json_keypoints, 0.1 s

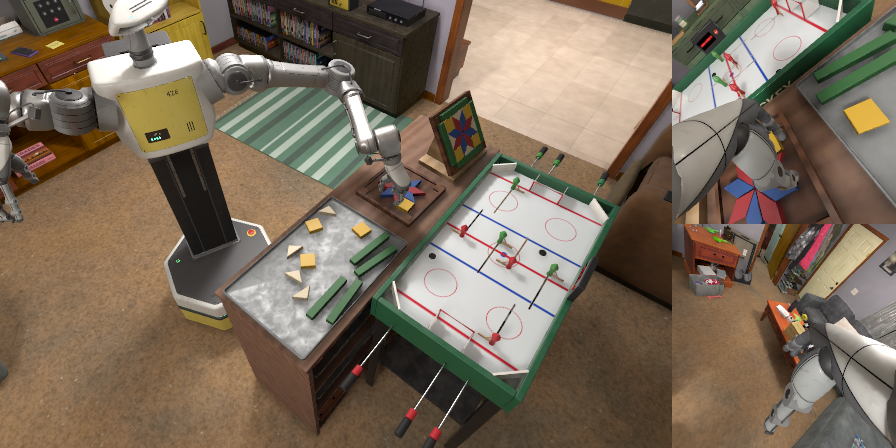R 376 -367 437, -1 0 -100, 91 -42 0, 104, tips 9 -10 133, 25 112 135, 7 113 135, -11 113 131. L 502 609 80, -27 -11 -96, -89 -35 29, 34, tips 13 -16 134, 16 -86 136, 7 -47 80, -10 -43 71. Base. Camera 1293 -21 1129, -56 30 -77, 46 89 0
{"right": {"points": [376.4, -366.7, 557.0, 319.6, -340.9, 437.3, 431.8, -392.9, 436.8], "thumb": [8.8, -10.0, 133.1], "index": [24.9, 112.3, 134.9], "middle": [6.5, 112.7, 135.3], "ring": [-11.4, 113.1, 131.3]}, "left": {"points": [533.8, 621.7, 195.4, 477.4, 599.6, 88.3, 526.0, 618.6, 72.6], "thumb": [12.9, -15.8, 133.9], "index": [16.4, -85.5, 135.5], "middle": [6.8, -47.3, 79.9], "ring": [-10.5, -43.1, 71.0]}, "base": [0.0, 0.0, 0.000]}

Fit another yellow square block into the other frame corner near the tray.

{"right": {"points": [376.6, -367.2, 556.9, 319.8, -341.1, 437.2, 432.1, -393.1, 436.6]}, "left": {"points": [543.0, 580.8, 204.6, 491.8, 563.7, 94.1, 542.2, 580.0, 81.6], "thumb": [13.2, -15.8, 133.9], "index": [16.5, -84.6, 135.6], "middle": [6.8, -47.1, 79.3], "ring": [-10.5, -43.1, 71.1]}, "base": [0.0, -0.1, 0.000]}
